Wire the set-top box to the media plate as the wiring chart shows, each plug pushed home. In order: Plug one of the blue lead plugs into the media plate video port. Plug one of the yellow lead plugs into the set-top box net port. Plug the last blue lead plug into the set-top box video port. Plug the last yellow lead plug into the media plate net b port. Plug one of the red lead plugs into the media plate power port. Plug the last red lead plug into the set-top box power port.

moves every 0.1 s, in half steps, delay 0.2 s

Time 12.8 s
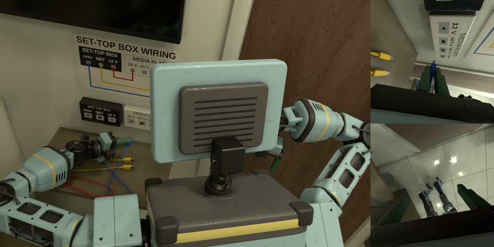C541 R579694422500600500597500476110e656651421 L475716466578516560520402499011e399688366

L532492498502492478500
L533492497501494480500
L540492499500494485500
L559494502501496491500
L576496508
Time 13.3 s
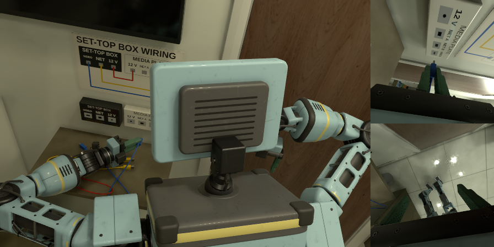C541 R579694422500600499597500476110e656651421 L485715465576501565501400500011e400689370

L577500525
L561504540e534492570
L537504545e534478564
L519500542e527476547
L506500526e517484526
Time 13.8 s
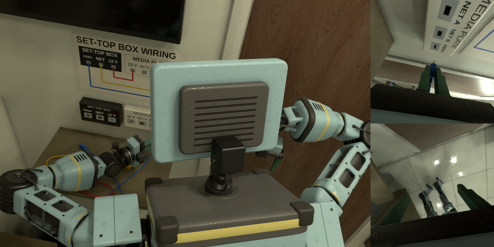C541 R580694422500600499597500476110e656651422 L502715471576499565500400500011e408688387

L502500510
hold
hold
L498500501
L497500503
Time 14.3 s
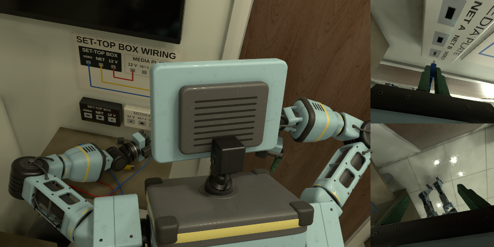C541 R580694422500600499597500476110e656651422 L503715476576500565500400500011e410686390

L499502509
L500502511e506488510
L500500511498498501500e506482510
L501500513e506486509
L501500513e509490512
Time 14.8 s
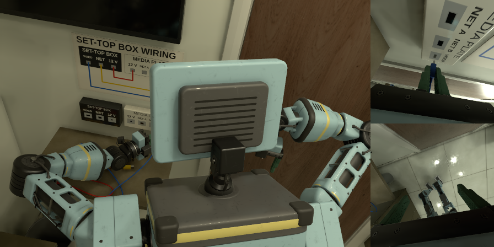C541 R580694423500600499597500476110e656651422 L503715478575500566500400500011e412684392

L500502511e509488512
L502500510e509486512
L503500512e512488515
L501500513
L503500512
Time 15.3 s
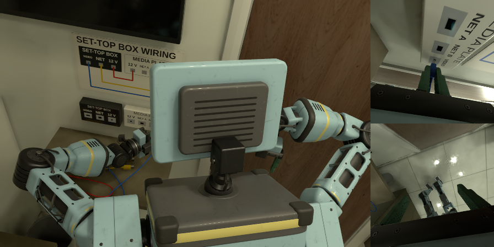C541 R580694422500600500597500476110e656651422 L504715481575500566500400500011e414680395

L501502513
L501502514
L501502519
L502502521
hold
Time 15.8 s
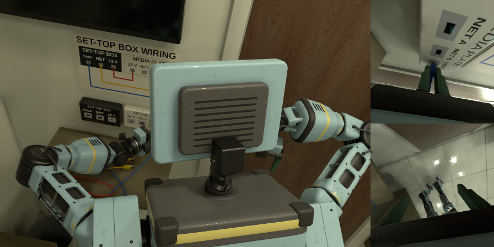C541 R579694422500600500597500476110e656651421 L504715483576500565500400500011e416680397

hold
L500502506500498500500
L498500501500500500514
hold
L500500500
hold
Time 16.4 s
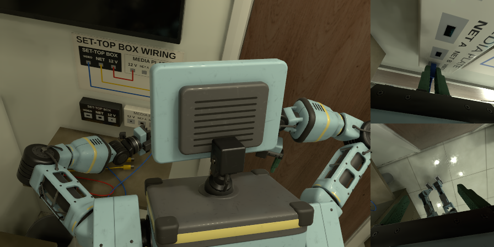C541 R580694423500600499597500476110e656651422 L504715484576500565500400500025e416679397

L496500495
L476500477503502503500
L459496456507506508500
L453476437517514517500
L461458429526522526500
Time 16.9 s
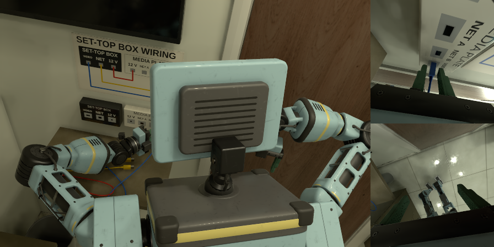C541 R580694423500600499597500476110e656651422 L500715480577500564502400498025e412678392

L468462442530526531500
L474474461533528534505
L473488474533530534500
L468498480533530534500
L462512485534530536497
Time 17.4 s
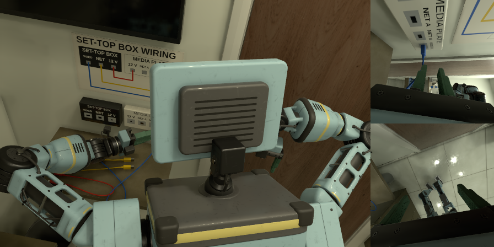C541 R580694422500600499597500476110e656651421 L490707465588508546526409467030e408664382

L456524492534528536500
L450534498533528534500
L445542503533528534500
L441550504533528534500
L438554505533528534500
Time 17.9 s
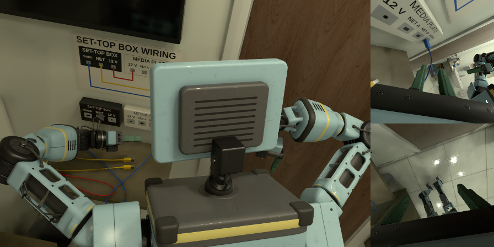C541 R580694422500600499597500476110e656651421 L479713463592525529538433436027e410659385

L436556508531528535500
L436556508531528535500
L441556508533528534500
L449554507533528534500
L465552505533528534500
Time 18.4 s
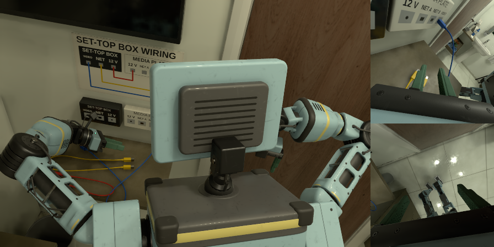C541 R580694422500600499597500476110e656651421 L461727465586548516533470410027e413663390

L484546502530526531500
L494526500519514520500e506492504
L497508499507504508500e503492501
Le503494503
hold
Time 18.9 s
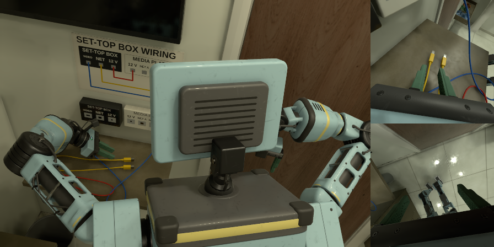C541 R580694423500600499597500476110e656651422 L455738466575564513518500402027e415663393

hold
L531508507500504500497e503518512
L557520514500510500500e508532520
L565530517500512500500e517538532
L553532515499510498500
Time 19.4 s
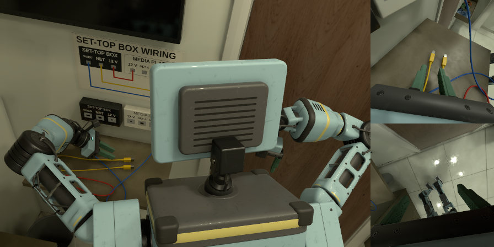C541 R579694422500600499597500476110e656651421 L459739467576564512515500401024e416666395

L533538506
L512532502500502500500
L500520500
L498506501
hold
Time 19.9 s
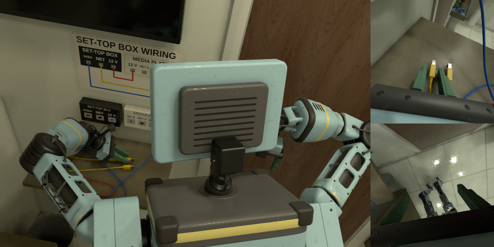C541 R580694422500600499597500476110e656652422 L469748470577564506509499400024e420673401

hold
L500504500500500500476
hold
hold
hold
hold
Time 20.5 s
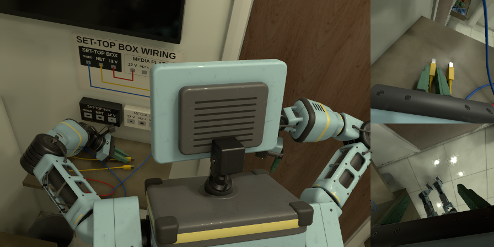C541 R580694422500600499597500476110e656652422 L469748470577564507509500400012e420673401

hold
L501472497491494495500
L499440498484488487500
L491426504478480478500
L483436505470474473500
L475448508466472468500
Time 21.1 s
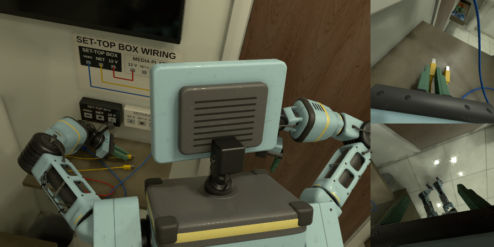C541 R580694422500600499597500476110e656652422 L468740470580559507515492401012e418670398

L473456509467472466500
L473462509467470466500
L473462507466470468500
L469464504466470468500
L467466503466470468500
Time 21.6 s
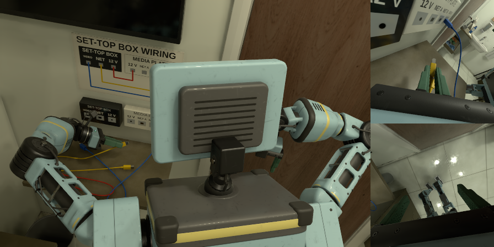C541 R579694422500600499597500476110e656652422 L461725472592535517533451419012e414672394

L465470499466472468500
L462470498468472468500
L459472495468470468500
L458474493466470468500
L456476492466472468500
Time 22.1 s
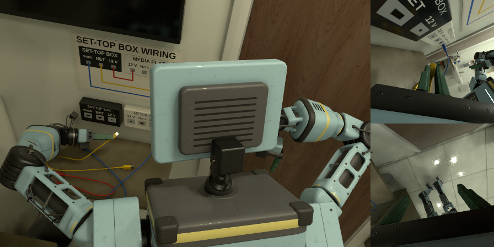C541 R580694423500600499597500476110e656652422 L451717472593514535531419450012e407673385

L457480494468472468500
L458486502468470469500
L461494511467472470500
L468508534468474469500
L478520554473476474500
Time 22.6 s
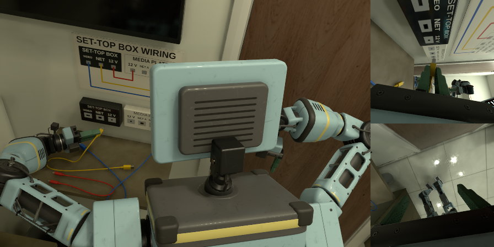C541 R579694422500600499597500476110e656652422 L440712471584503554515403482012e402673374

L491518558483484483500
L500508548493492494500
L502502527497496499500
hold
hold
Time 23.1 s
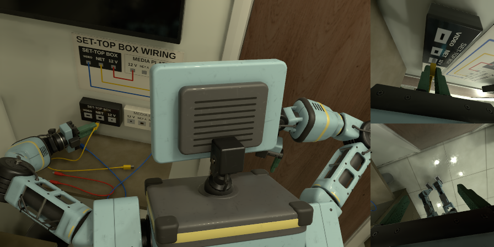C541 R580694423500600499597500476110e656652422 L437715483575500566500400500012e405676382

hold
hold
L501500502
L500498506
L499496509500502500500
L500496511
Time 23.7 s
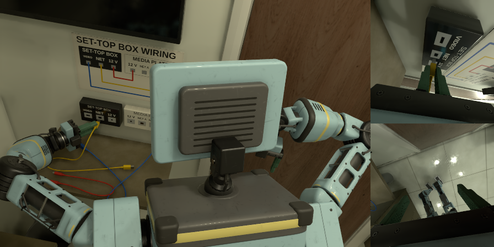C541 R580694422500600499597500476110e656652422 L437715484575501566500400500012e405676382

L500498511
L502500510
L502500510
L503500512
L501500513
